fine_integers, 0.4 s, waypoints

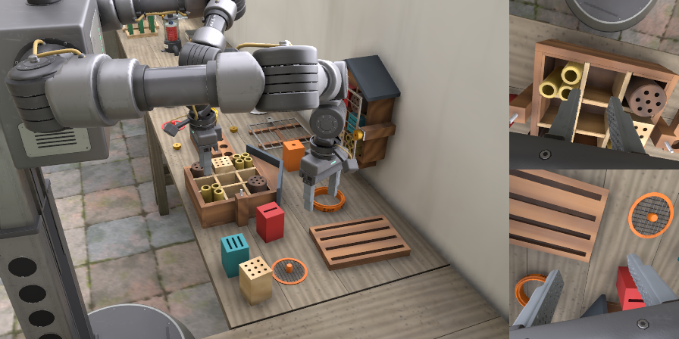R 581 -198 948, 0 0 -100, -87 -49 0, 74. L 344 21 934, 1 0 -100, -11 99 0, 32. Base. Camera 231 -1013 1585, 19 82 -54, 97 -23 0
58098,-19842,94771,-27129,15826,1,7425,34364,2107,93363,-1681,31311,-30,3179,0,0,0

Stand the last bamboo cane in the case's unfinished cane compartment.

58131,-19722,94772,-27141,15832,-6,7425,37370,17164,93517,-1688,31319,-33,3479,-4,0,5
